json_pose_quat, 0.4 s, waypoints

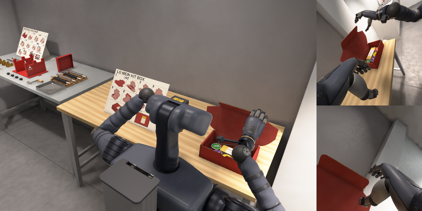R 607 -92 1074, 93 10 -36, 36 -1 93, 78, tips 15 0 124, 21 93 125, 4 94 125, -12 94 122, -28 89 108. L 430 223 985, 4 -13 -99, -67 73 -13, 61, tips 15 -9 124, 21 -85 125, 4 -85 125, -12 -86 122, -28 -86 109. Base. Camera -426 -312 1696, 70 51 -50, 60 -80 2
{"right": {"position": [0.607, -0.092, 1.074], "rotation": [0.367, 0.567, 0.599, 0.430], "gripper": 0.078, "thumb": [0.015, 0.000, 0.124], "index": [0.021, 0.093, 0.125], "middle": [0.004, 0.094, 0.125], "ring": [-0.012, 0.094, 0.122], "little": [-0.028, 0.089, 0.108]}, "left": {"position": [0.430, 0.223, 0.985], "rotation": [0.003, 0.361, -0.930, 0.068], "gripper": 0.061, "thumb": [0.015, -0.009, 0.124], "index": [0.021, -0.085, 0.125], "middle": [0.004, -0.085, 0.125], "ring": [-0.012, -0.086, 0.122], "little": [-0.028, -0.086, 0.109]}, "base": [0.000, 0.000, 0.000]}

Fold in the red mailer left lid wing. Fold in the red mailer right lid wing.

{"right": {"position": [0.607, -0.141, 1.061], "rotation": [0.222, 0.592, 0.636, 0.441], "gripper": 0.039, "thumb": [0.015, 0.020, 0.124], "index": [0.021, 0.072, 0.125], "middle": [0.004, 0.072, 0.125], "ring": [-0.012, 0.073, 0.122], "little": [-0.028, 0.071, 0.109]}, "left": {"position": [0.481, 0.220, 0.989], "rotation": [0.086, 0.430, -0.886, 0.155], "gripper": 0.030, "thumb": [0.015, -0.026, 0.124], "index": [0.021, -0.070, 0.125], "middle": [0.004, -0.071, 0.125], "ring": [-0.012, -0.071, 0.122], "little": [-0.028, -0.072, 0.109]}}
